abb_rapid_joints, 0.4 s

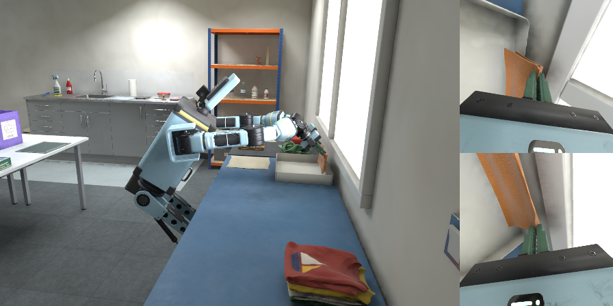R joints 130 8 -94 49 57 -65 -29, 812 -115 164, 73 -14 -67, 66 -13 74, 4. L joints 125 4 -79 32 65 -52 -68, 850 106 161, 73 -12 -67, 66 -12 74, 4. Torso joints 314. Base. Camera 239 -1915 662, 3 96 -27, 100 -3 2
T_ROB_R: MoveAbsJ [130.4,7.5,-94.2,48.8,57.4,-64.7,-29.3], vmax, fine, tool0;
T_ROB_R: g_MoveTo 4.2;
T_ROB_L: MoveAbsJ [125.1,3.9,-78.9,31.6,64.8,-52.2,-68.0], vmax, fine, tool0;
T_ROB_L: g_MoveTo 4.3;
Set_torso [314.4];
Set_base [0.0,0.0,0.0];

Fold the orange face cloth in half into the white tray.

T_ROB_R: MoveAbsJ [134.7,11.4,-94.5,59.4,63.6,-72.7,-26.6], vmax, fine, tool0;
T_ROB_R: g_MoveTo 0.0;
T_ROB_L: MoveAbsJ [128.0,12.7,-81.1,49.5,66.8,-62.7,-60.0], vmax, fine, tool0;
T_ROB_L: g_MoveTo 0.0;
Set_torso [317.1];
